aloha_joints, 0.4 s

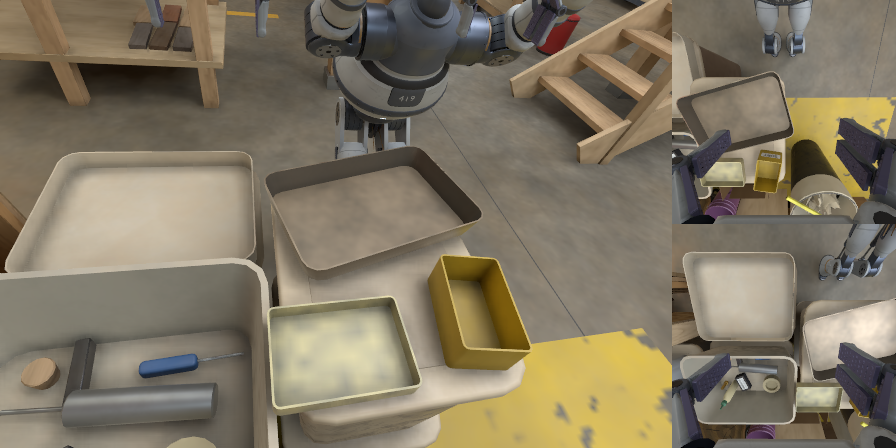R joints 165 -7 -90 71 45 -109 -72, 348 -442 1055, 0 0 -100, 0 100 0, 120. L joints 165 7 92 69 -46 -111 72, 344 1 1066, 0 0 -100, 0 100 0, 120. Torso joints 340. Camera 890 -392 1251, -65 21 -73, 18 98 12
[2.888, 0.117, 1.602, 1.207, -0.797, -1.942, 1.257, 1.00, 2.888, -0.122, -1.565, 1.237, 0.787, -1.899, -1.249, 1.00, 0.340]

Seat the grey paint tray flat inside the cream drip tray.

[2.891, 0.176, 1.596, 1.262, -0.793, -1.942, 1.251, 1.00, 2.861, -0.125, -1.552, 1.213, 0.810, -1.933, -1.161, 0.67, 0.340]
